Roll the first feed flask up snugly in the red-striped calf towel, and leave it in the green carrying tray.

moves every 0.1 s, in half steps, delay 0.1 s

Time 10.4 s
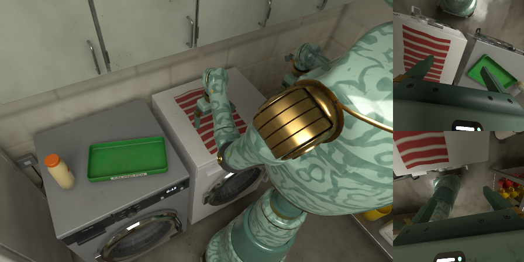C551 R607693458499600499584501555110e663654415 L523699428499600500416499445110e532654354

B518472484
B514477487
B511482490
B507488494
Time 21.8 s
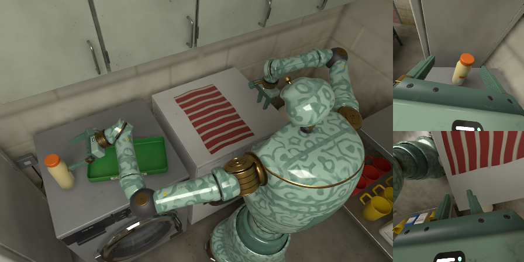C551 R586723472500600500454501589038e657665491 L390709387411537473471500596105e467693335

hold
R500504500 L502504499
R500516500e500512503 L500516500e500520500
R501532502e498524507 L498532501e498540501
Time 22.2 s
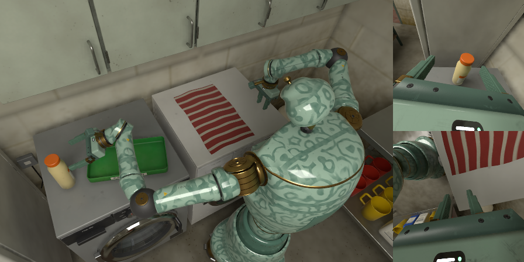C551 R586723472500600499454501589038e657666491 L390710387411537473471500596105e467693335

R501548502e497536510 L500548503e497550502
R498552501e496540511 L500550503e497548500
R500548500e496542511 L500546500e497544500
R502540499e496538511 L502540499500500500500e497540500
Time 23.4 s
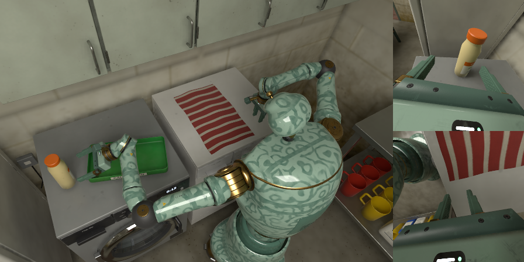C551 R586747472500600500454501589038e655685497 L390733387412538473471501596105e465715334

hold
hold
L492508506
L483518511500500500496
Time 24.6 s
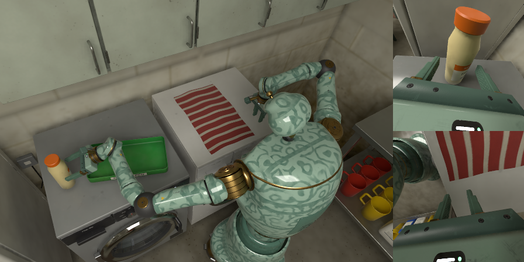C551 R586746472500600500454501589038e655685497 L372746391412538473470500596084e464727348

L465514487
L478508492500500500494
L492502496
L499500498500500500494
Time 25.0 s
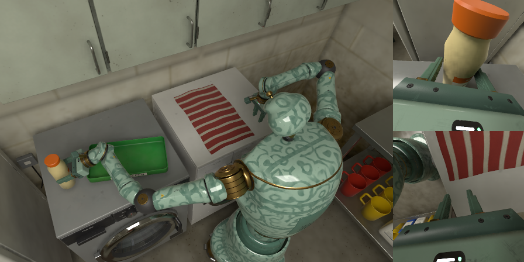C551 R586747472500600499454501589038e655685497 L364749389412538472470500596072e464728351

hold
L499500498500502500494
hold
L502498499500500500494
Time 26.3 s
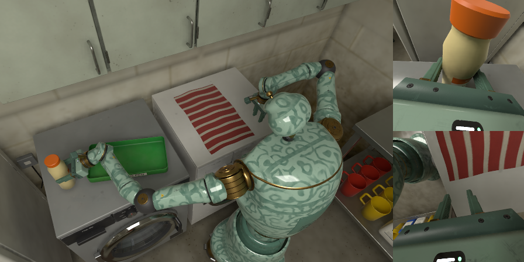C551 R586747472501600499454501589038e655685497 L364749389411538473471501596066e464728351

R503500498 L514442505
R506500498501500502500 L522422508
L532420515502500499500
R503500498 L543432522504498495500
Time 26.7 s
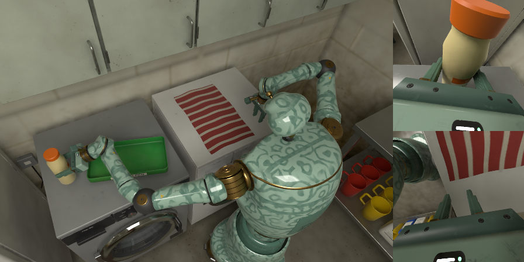C551 R587747472500600500454500589038e655685497 L367738390412538473471501596066e463725350

L560454535506498488500
R503500498 L576474545508498481500
L590490551510498477500
R504500499 L599498555510496474500
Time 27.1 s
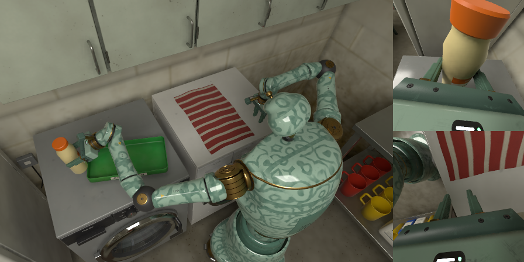C551 R587747472500600500454500589038e655685497 L381730398417549474470499595066e463725352

R503502498 L601502558510496474500
R503502498 L598502558510496474500
L577502544508498481500
L557500531506498485500
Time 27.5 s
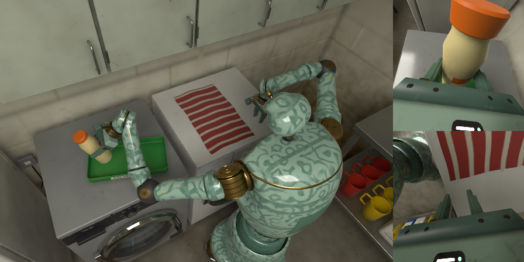C551 R587747472500600500454500589038e655685497 L401731410428565477468498595066e464732363

R503498498 L546494530504500489500e497484515
L545496528504500489500e478434474
L552500525505498486500e473414462
R503500498500498500500 L570504532508496481500e480412478
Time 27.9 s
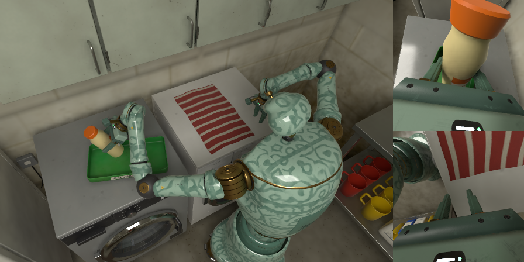C551 R587747472500600500454500589038e656685497 L411731416433572479467497594066e463729366

R503500498 L584504543510496477500e486414495
L598502551512496473500e491418512
R503500498 L603502554511496471500e497426522
R503500498 L604500556511496471500e502434532
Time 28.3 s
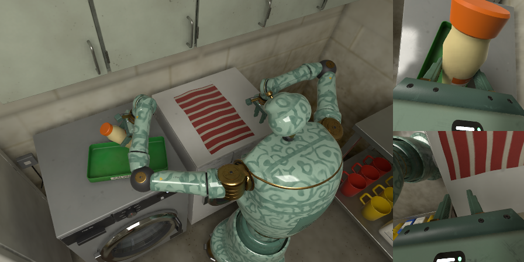C551 R588747471500600500454500589038e656685497 L428733426447583483465496594066e460712365

L605500560511496471500e505440536
R503500498 L605502560512496473500e507450535
R503500498 L606504562512498473500e509462541
L607506559512498473500e509486544
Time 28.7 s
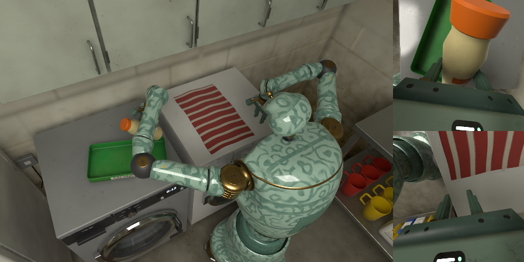C551 R588748471500600500453500589038e656685497 L450734438464593489462496592066e461699372

R503500498 L604510559510498474500e510500548
R503502498 L605514560510498474500e512502551
R503504498 L604516559510496474500
R503510498 L604516559510496474500
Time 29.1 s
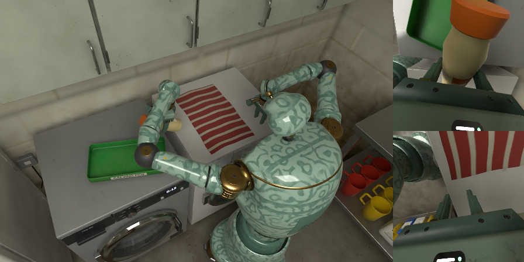C551 R588748471500600500453500589038e656686497 L471737450482598496460496591066e463698382

R503518498 L604520559512498473500
R502530499 L604518559512498473500
R503542498 L604518559510498474500
R503548498 L604516559510496474500
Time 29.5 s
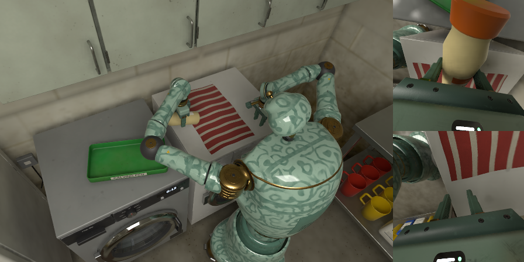C551 R589753471500600500454500589038e656688497 L492742462500600503458497590066e466702392

R502548499 L604518559510496474500
R499536498 L602516560512498473500
R502522499 L601516558513498475500
R502510499 L599516555512496476500e535544549
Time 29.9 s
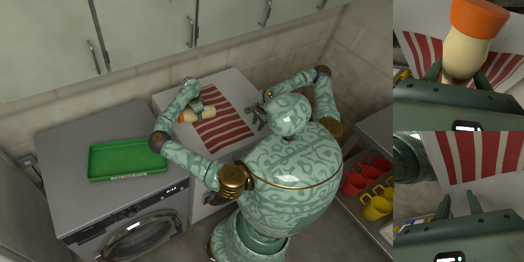C551 R589762470500600500454500589038e655695499 L513747475518598510456499590066e472708403

L592514550510496477500
L571510539508498481500
L545504526506500488500
L523498510
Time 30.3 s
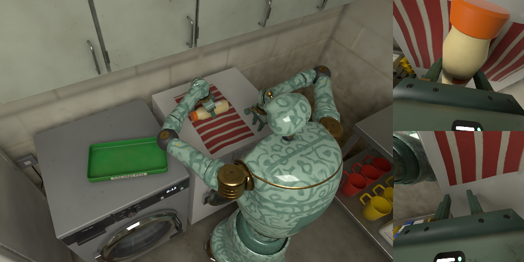C551 R589763471500600500453500589038e655696499 L530751484531594516454500589066e479716412

L510496503
L503494500502498499500
hold
hold
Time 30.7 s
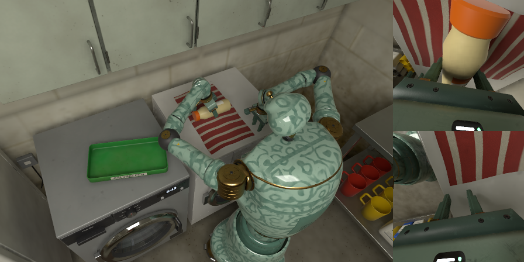C551 R589763470500600500453500589038e655696499 L531751485533593517454500589066e480717413

hold
hold
R500498497
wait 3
R502498499 L506504501
L511516504
L519536508
L526550510
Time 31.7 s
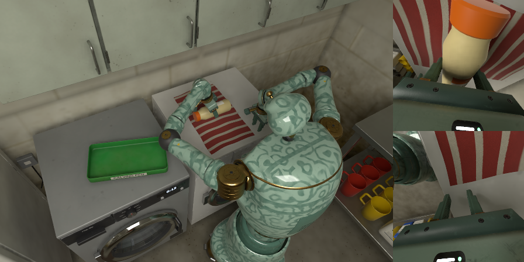C551 R589763470500600500453500589038e655696499 L533753486533593517454500589066e481718414

L526552510
L522548508
L512538503
L506528501
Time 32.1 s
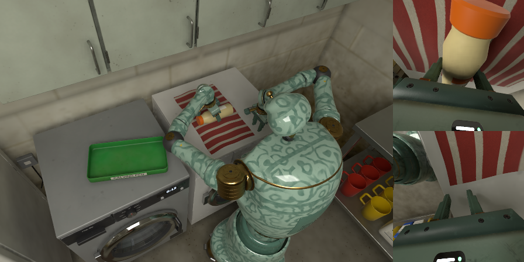C551 R589763470500600500453500589038e655696499 L538764489533593517454500589066e485725416

R500498497 L502518499
L500512497
hold
hold
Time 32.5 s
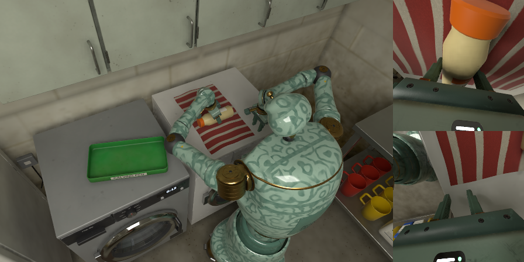C551 R589763470500600500453500589038e655695499 L538767489533593518453499589066e485727416

L500514497497502500520
L500512497
L502504499
L499486498
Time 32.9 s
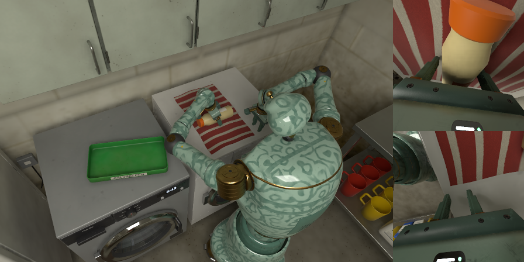C551 R589763470500600500453500589038e655696499 L538769489534593517454500589086e486728416

L500464497
L500442497
L500430490
L498434478498500504488
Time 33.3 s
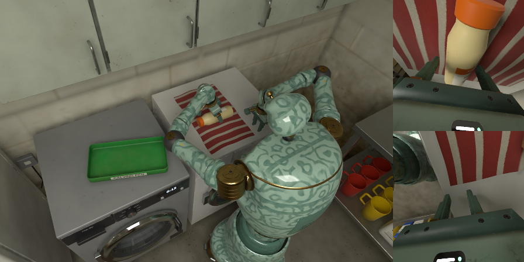C551 R589763470500600500453500589038e655695499 L538760488533593517454500589086e485724416

L496456452493500511500
L494480427491500517484
R496502498 L489504405489500521500
R488506497 L489516392487500523488
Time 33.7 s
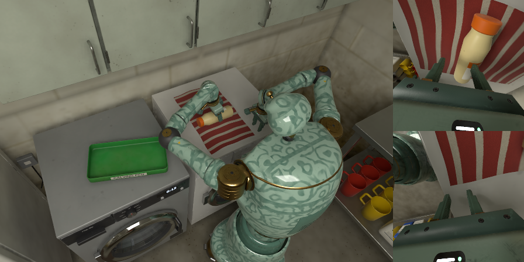C551 R589763470500600500453500589038e655696499 L537753477525596513454499589061e480715414

R475510494 L488522387486500524500
R464514493 L487524389486500524490
R458518492 L487528396486500521500
R458520492 L490534412486502518500
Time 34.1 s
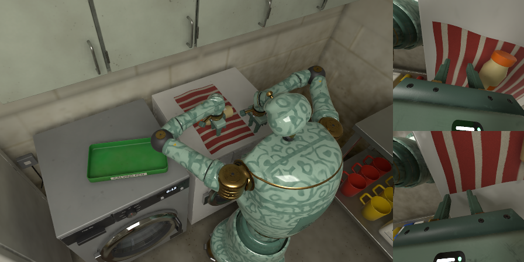C551 R583765469500600500453500588038e649697500 L534757454508600505453499588039e474709406

R465520494501500502500 L495546441490502513500e495516491
R476520496 L499556473495500506500
R488518497 L500552490
R496516498 L500540497
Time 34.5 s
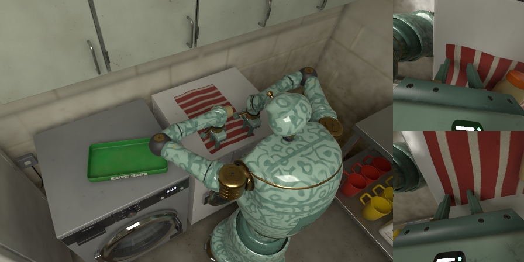C551 R576770468500600500453500589038e640699500 L533767444500600500454500589039e472712403

R500512497 L502524499
R502508499 L502514499
L502508499500500500497
hold
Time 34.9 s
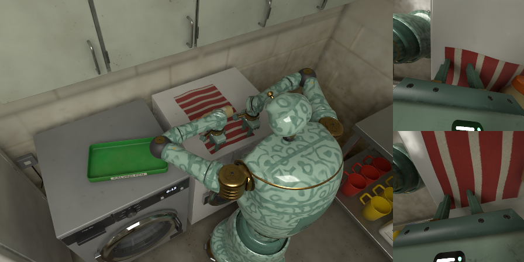C551 R576771468500600500453500589038e640701500 L533771444500600500454500589039e472716403

hold
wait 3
R500508503500500500490 L498508501497500500493
R498508504499500498490 L498510504496500498490
R498508507499500498490 L496510505
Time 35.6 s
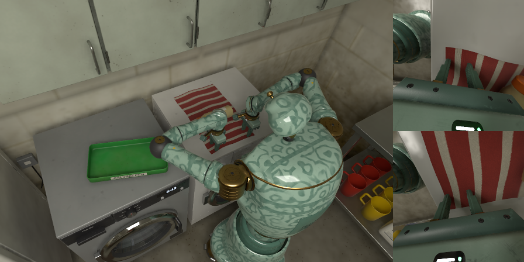C551 R576771468500600500453500589038e640701500 L533771444500600500454500589032e473715403

R497508510 L496510505499500498490
R497508510500500500500 L495510506499500498490
R497508510 L495510506499500498495
R496508508500500500490 L496510508
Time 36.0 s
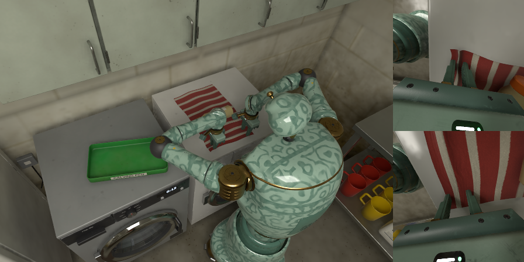C551 R575771469500600500453500589029e639701500 L532771445501600499454501589016e473716403

R497508510500500500490 L496510508500500500496
R497508510500500500491 L495510509
R497508510500500500491 L495508506497500500495
R496506508500500500495 L495506506
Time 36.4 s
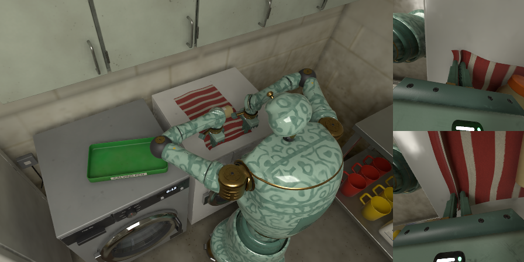C551 R575771470500600500454500589010e639701500 L532771447501600500454501589005e473716403

R496502508 L495504506
R498502507 L495504506
hold
hold
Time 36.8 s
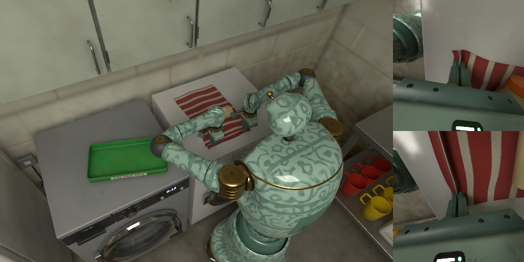C551 R574771472500600499454500589003e639701500 L531771448501600498454502589002e473715404

L500504500
R501500502 L500502500
R500494503 L498496504
R498484507 L496484508
R494466515 L493466513
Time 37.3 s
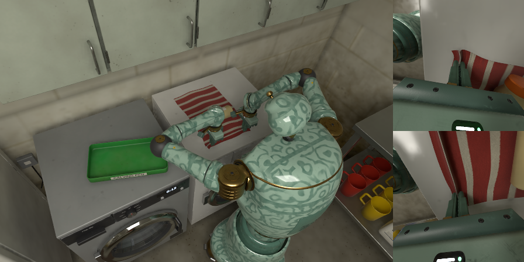C551 R574771472500600499454500589003e639701500 L531771449501600498454502589002e473715404

R489450521 L489450521
R481446535 L481446538
R475448550 L474448551
R470452559 L467454561502500499500
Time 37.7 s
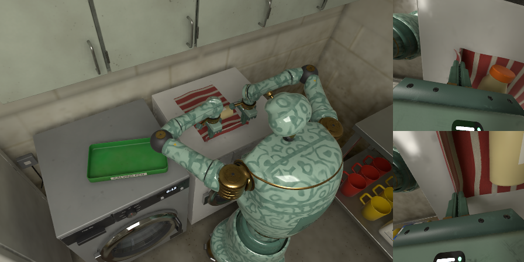C551 R570761478500600499454500589003e640696500 L527761455501600498454502589002e473709405

R466458564 L464458568
R463468569 L461468571e520494525
R464478571 L461478571e523502530
R467488569 L463488569
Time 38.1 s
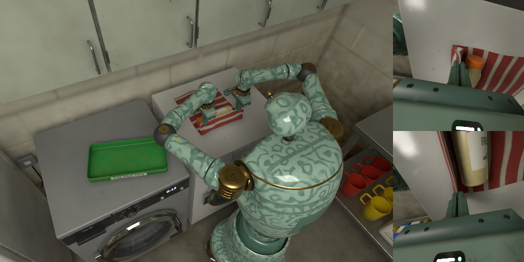C551 R563753492500600499454501589003e636692499 L520753469502600498454503589002e477705410

R469496565 L465496565
R471502558 L468500560
R474506551 L471506553
R479510544 L476510544
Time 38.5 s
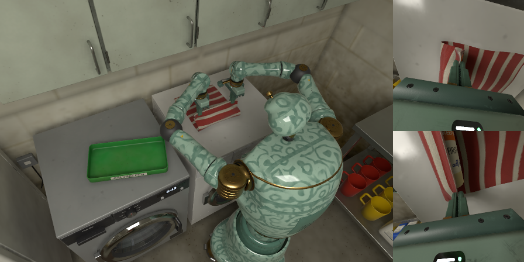C551 R556752506500600499454501589003e630694498 L513752483502600498454503589002e482705416

R481514538 L480514536
R486516528 L484516528
R490518520 L486520521
R494516515 L491516515
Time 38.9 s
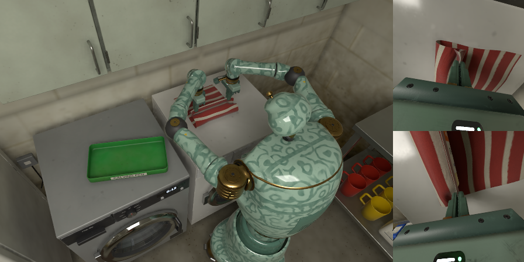C551 R552755513500600499453501589003e624697498 L509755490502600498454502589002e487708421

R497512510502500499517 L495512509501500502518
R498508507 L495508506
R495504506500500500517 L496504508
R495500509 L495500509
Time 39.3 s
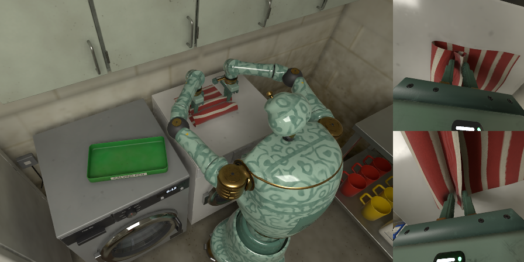C551 R551757515501600499454501589022e622699497 L507757492501600499454502589020e489709423

R495494509 L495494509
R496478505 L498478504
R502462496501500502506 L506462498500500500507
R506456478499500506500 L520456487505500496500
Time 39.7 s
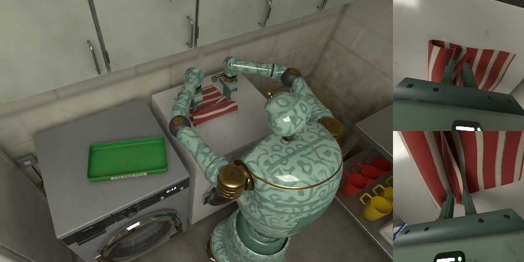C551 R550754517500600499453501589028e620699497 L507754494501600499454502589020e491708424

R509462460496500511511 L539462475507500489517
R511478439491500517500 L557476463509500483500
R514494423487500523511 L573492454511500479511
R516502417487500525500 L580500450513500475500
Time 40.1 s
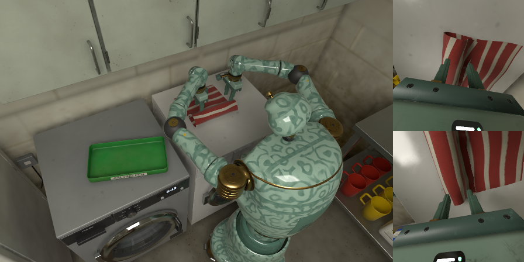C551 R552748507490599495453500588050e628695498 L516748488510599504454501589050e486706420

R516502417487500525510 L582500449513500475510
R516500419487500523500 L579500451512500476500
R515500425487500523504 L571502455510500477503
R510500444491500517500 L553500467508500481500
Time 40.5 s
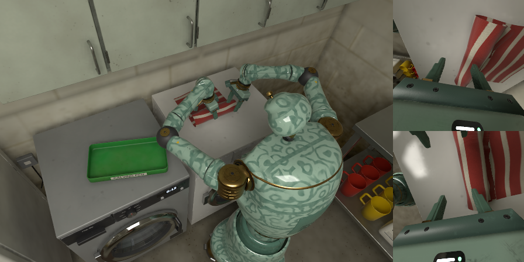C551 R555748490473595487454499589064e642699500 L532748478526596514454500589063e479711412

R506502462493500511500 L536500477506500488500
R502500480 L517500489502500493500
hold
hold
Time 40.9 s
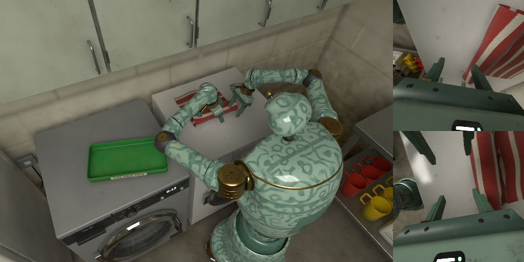C551 R557748484467593483454499589064e647702500 L539748474533593517454500589063e477715409

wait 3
L502500499
hold
hold
L500500500
hold
R500500500500500500503 L500500500500500500503
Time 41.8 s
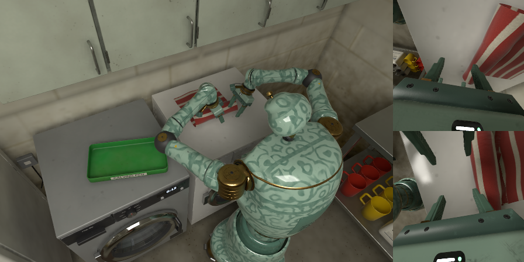C551 R557748484467593483454500589064e647702500 L539749475534593517454500589063e477716409

R498506504 L498506504
R496514511500500500506 L495514509501500502507
R490524520 L491524517
R487530525 L486528524
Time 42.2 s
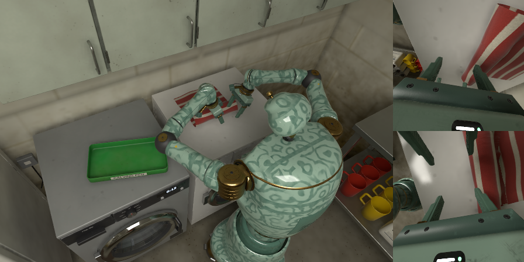C551 R556751485467593483454500589073e647703500 L538751476533593517454500589073e477717409

R487524525 L484522525
R485512527 L485512527
R480502536 L483502536
R475500550498500501500 L474500548
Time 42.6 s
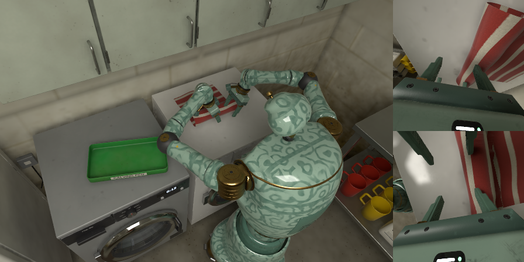C551 R553755491467593483454500589073e644707501 L535755482533593517454500589073e479719411

R471502558 L469504557
R470506559 L469506557
R470512556 L470514556
R472520555 L470520556
